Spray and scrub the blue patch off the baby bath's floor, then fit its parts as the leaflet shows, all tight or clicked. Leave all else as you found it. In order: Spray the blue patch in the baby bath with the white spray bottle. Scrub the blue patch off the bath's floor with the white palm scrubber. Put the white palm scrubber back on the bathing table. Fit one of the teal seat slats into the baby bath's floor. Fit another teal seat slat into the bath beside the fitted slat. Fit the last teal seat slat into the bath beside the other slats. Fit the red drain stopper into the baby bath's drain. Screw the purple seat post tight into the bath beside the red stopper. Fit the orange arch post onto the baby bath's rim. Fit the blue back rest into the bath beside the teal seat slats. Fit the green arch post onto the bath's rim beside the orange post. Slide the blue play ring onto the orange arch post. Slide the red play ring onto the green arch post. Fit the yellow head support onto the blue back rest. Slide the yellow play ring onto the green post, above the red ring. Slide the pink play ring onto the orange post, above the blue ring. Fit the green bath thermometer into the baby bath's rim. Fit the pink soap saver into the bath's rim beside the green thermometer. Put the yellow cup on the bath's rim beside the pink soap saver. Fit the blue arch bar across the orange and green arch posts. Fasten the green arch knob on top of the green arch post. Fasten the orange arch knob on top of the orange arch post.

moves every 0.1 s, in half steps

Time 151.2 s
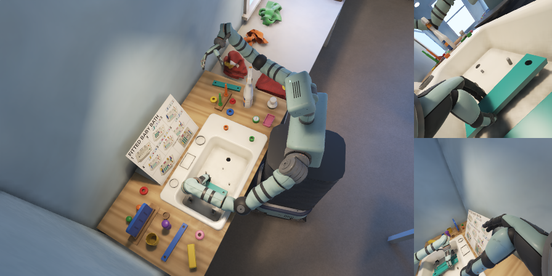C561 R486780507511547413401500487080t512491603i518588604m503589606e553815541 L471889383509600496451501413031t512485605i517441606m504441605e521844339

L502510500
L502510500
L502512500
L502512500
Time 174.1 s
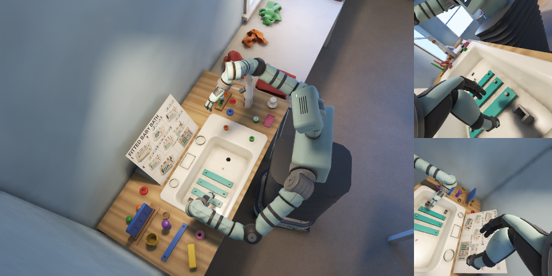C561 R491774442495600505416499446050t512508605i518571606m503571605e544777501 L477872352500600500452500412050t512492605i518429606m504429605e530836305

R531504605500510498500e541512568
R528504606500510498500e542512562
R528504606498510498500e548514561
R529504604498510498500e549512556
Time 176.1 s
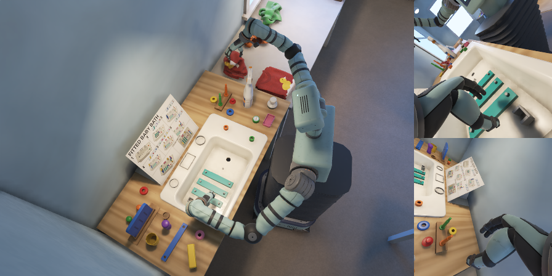C561 R516796537500600500402500481050t512508605i518571606m503571605e597797541 L477872352500600500452500412050t512492605i518429606m504429605e530836305

hold
hold
hold
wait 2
R503502497
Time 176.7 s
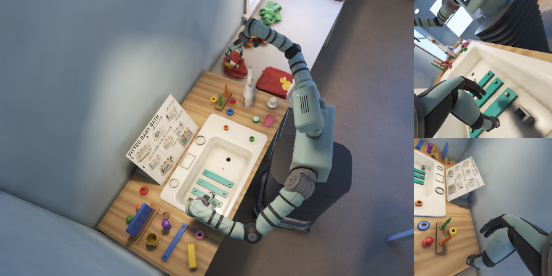C561 R516796536500600500402500481050t512508605i518571606m503571605e597797540 L477872352500600500452500412050t512492605i518429606m504429605e530836305

hold
hold
hold
B501497500
B506486501
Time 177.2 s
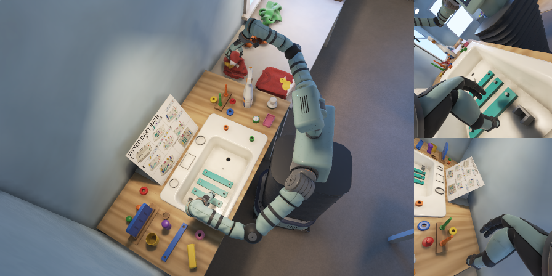C561 R516796536500600500402500481050t512508605i518571606m503571605e597797541 L477872352500600500452500412050t512492605i518429606m504429605e530836305

B512472502
B516464503
B516465503
B512473502
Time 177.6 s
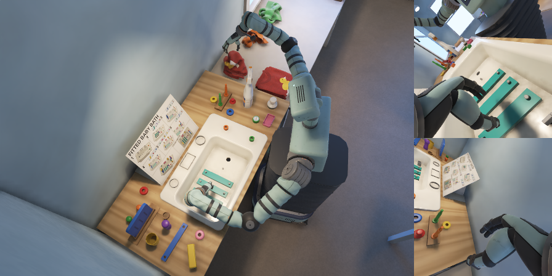C561 R512797552500600499402500480050t512508605i518571606m503571605e593797556 L474872367500600500453500412050t512492605i518429606m504429605e528836320

R507494487
hold
hold
hold
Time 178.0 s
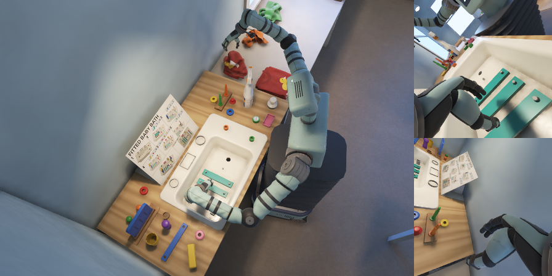C561 R512795552500600501402500480050t512508605i518571606m503571605e593796559 L475872368499600501453500412050t512492605i518429606m504429605e528836322

hold
hold
hold
hold
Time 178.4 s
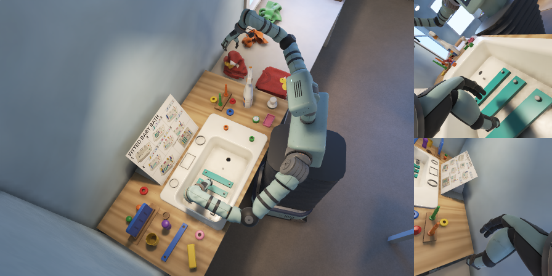C561 R511797555500600500402500480050t512508605i518571606m503571605e592797559 L474872370500600500453500412050t512492605i518429606m504429605e527836323

hold
hold
L507488524500498500500t500497500i500502500m500503500
L514470550500494500500t500495500i500504500m500505500
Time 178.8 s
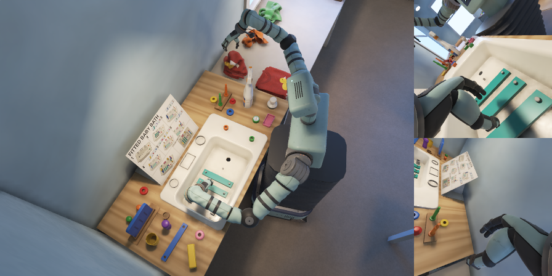C561 R511796553500600500402500480050t512508605i518571606m503571605e592797559 L475871371500600500454500411050t512492605i518430606m504430605e527836323

L520458568500492500500
L524452581500492500500t500499500i500500499m500501500
L525450585500490500500t500495499i500503499m500502499
L527450585502490498500t500499500i500502500m500501500
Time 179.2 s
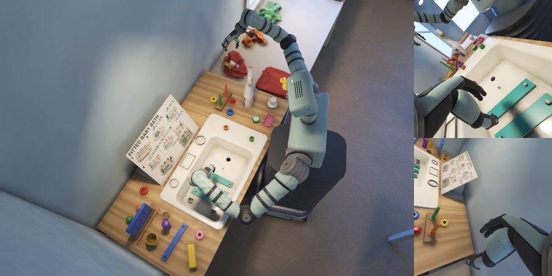C561 R511797554500600500402500480050t512508605i518571606m503571605e592797559 L479862386499600499459499409043t513488605i518433605m504434606e524833326

L526452587502490498500t500496499i500504500m500502499e470494535
L526456589502490500500t500501500i500501500m500501500e468494544
L527462594502490500500e467492548
L529468594502490500500t500501500i500499500e466492554
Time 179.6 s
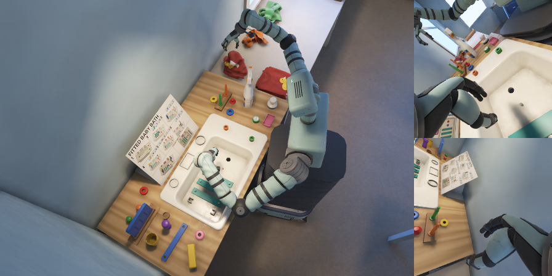C561 R511796554500600500402500480050t512508605i518571606m503571605e592797559 L485850409500600500467499406038t513486604i518436605m504435605e517832334

L528476596502490500500m500499500e469496561
L526482598502490500500e469498567
L528490598502488498500e474500572
L530498600502488498500e478502575
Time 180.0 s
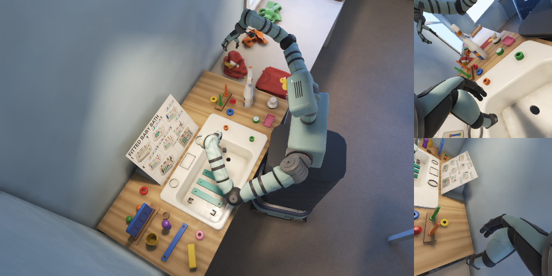C561 R511797554500600500402500480050t512508605i518571606m503571605e592797559 L490846428500600500474499404039t513486604i518435605m504435605e510831348

L528500600502490500500e481500580
L528502598502490502500e486500583
L528502598502490500500e492498586
L528504598502490500500e496498587
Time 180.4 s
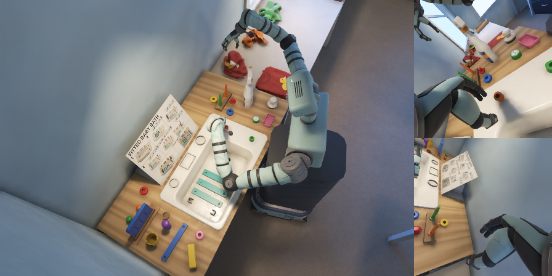C561 R511797554500600500402500480050t512508605i518571606m503571605e592797559 L497845454500600500483500402039t513486604i518435605m504434605e507831366

L528508598502490500500e502498588
L528512598502490500500
L528514598502490502500
L528518598502490502500
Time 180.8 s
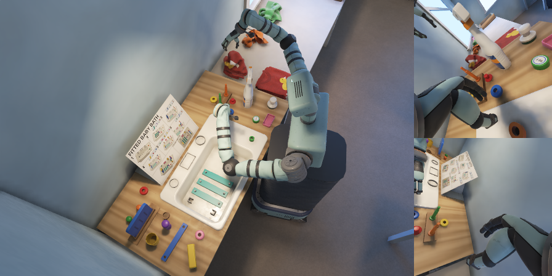C561 R511797554500600500402500480050t512508605i518571606m503571605e592797559 L503847476500600500490500401039t513486604i518435605m504434605e509830386

L528520598502490500500
L527522596502490500500
L527526596502490502500
L527526594500490502500
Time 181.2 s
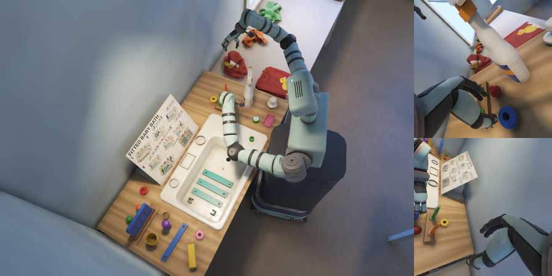C561 R511797554500600500402500480050t512508605i518571606m503571605e592797559 L509851496501600500497500400039t513486604i518435605m504434605e515827405

L525522583500490500500e535462573
L519518565502492500500e525454556
L509512535e516472532
hold
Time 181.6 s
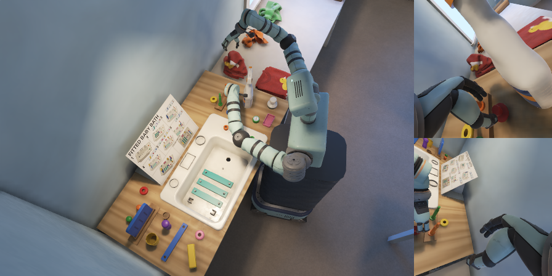C561 R512797554500600500402500480050t512508605i518571606m503571605e592797559 L514855513501600499502499400039t513486604i518435605m504434605e521820418

hold
hold
hold
hold
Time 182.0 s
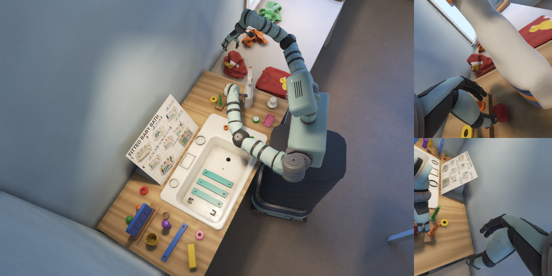C561 R511797554500600500402500480050t512508605i518571606m503571605e592797559 L513856513500600500503500400039t513486604i518435605m504434605e521820418

L498520500e503498503
L496540499502498502500t500498500i500502500m500502500e503500503
L496544499t500495500i500505500m500505500e503500503
L498538498e503498505
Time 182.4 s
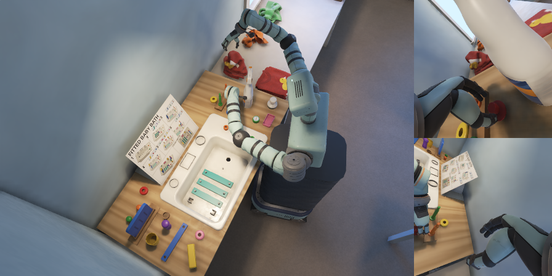C561 R511797554500600500402500480050t512508605i518571606m503571605e592797559 L512861514499600500504500400038t513486604i518436605m504435605e522820418

L501522496t500496500i500504500m500504500e501498504
L501508496t500497500i500504500m500504500
Lt500497500i500504500m500504500
Lt500497500i500504500m500504500
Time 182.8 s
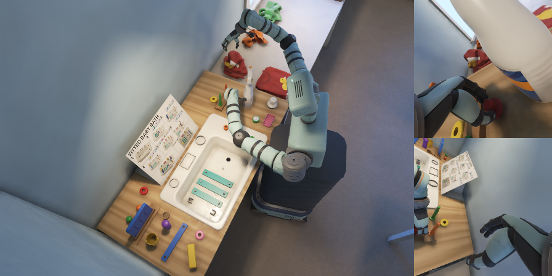C561 R511797554500600500402500480050t512508605i518571606m503571605e592797559 L512865514499600500504500400026t513480604i518442605m504441605e522820418

Lt500497500i500504500m500504500
Lt500496500i500504500m500504500
Li500504500m500504500
Lt500496500i500504500m500504500
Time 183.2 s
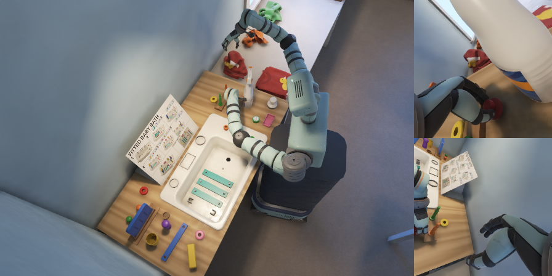C561 R511797554500600500402500480050t512508605i518571606m503571605e592797559 L512865514499600500504500400018t513477604i518446605m504446605e522820418

Lt500501500i500499500m500504500
Li500499500m500504500
Lm500505500
Lt500499500m500501500
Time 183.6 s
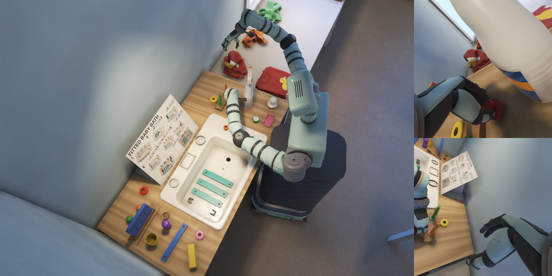C561 R511797554500600500402500480050t512508605i518571606m503571605e592797559 L512865514499600500504500400018t513478604i518446605m504450605e522820418

Lt500494499i500503499
Lt500492498i500504499m500500499
hold
L501500496t500494499i500504499m500503499
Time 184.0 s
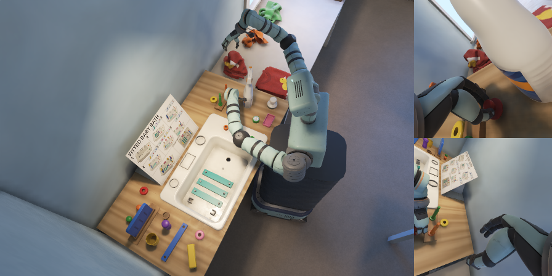C561 R511797554500600500402500480050t512508605i518571606m503571605e592797559 L512865514499600500504500400015t513475604i518447605m504449605e522820418

Lt500493499i500505499
L503500497t500492498i500506498m500504498
hold
Lt501491497i499506498m500504498
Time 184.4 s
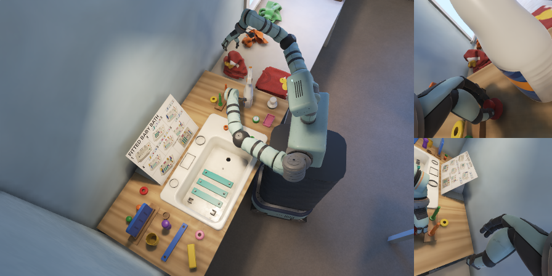C561 R511797554500600500402500480050t512508605i518571606m503571605e592797559 L512865514499600500504500400014t513475604i518448605m504450605e521820417

L501486494t501491498e492484498
L501458488e479458491
L500438469e463438472
L498432442e452440449
